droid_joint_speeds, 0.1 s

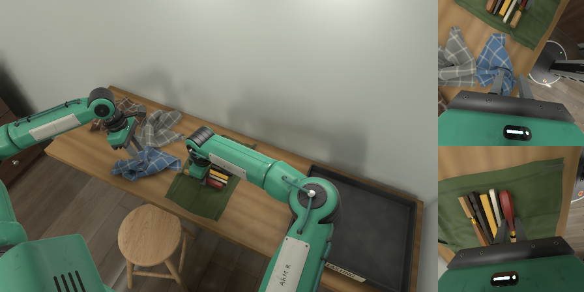R joints 101 3 -110 82 -77 73 -16, 582 84 32, 0 -1 -100, -100 -2 0, 17. L joints 78 66 -70 111 103 -86 -25, 528 299 121, 1 -35 -94, -94 -33 11, 31. Torso joints 579. Base. Camera 133 -191 927, 53 26 -80, 44 -90 0

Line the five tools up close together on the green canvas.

[-0.05, 0.00, -0.03, -0.01, -0.04, -0.04, 0.00, 0.89, 0.00, 0.00, 0.00, 0.00, 0.00, 0.00, 0.00, 0.72, 0.000, 0.000, 0.000, 0.00]
